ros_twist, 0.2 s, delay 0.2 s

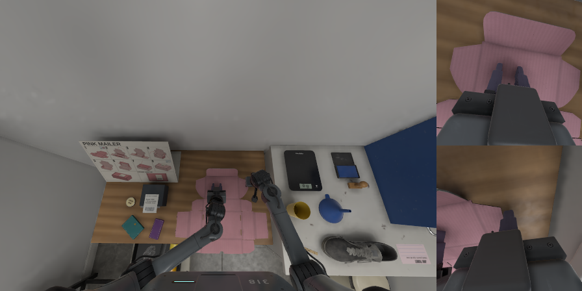R 340 -190 822, 4 0 -100, 0 -100 0, 0. L 324 8 821, 62 -1 -79, -1 -100 0, 30. Base. Head 0 69. Camera 216 0 1747, 36 0 -93, 0 -100 0

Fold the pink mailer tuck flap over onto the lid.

right_twist: {linear: {x: -0.003, y: 0.033, z: -0.004}, angular: {x: 0.00, y: 0.00, z: 0.00}}
right_gripper: {position: 0.000}
left_twist: {linear: {x: 0.000, y: 0.000, z: 0.000}, angular: {x: 0.00, y: 0.00, z: 0.00}}
left_gripper: {position: 0.030}
cmd_vel: {linear: {x: 0.000, y: 0.000}, angular: {z: 0.00}}
head: {pan: 0.00, tilt: 0.00}
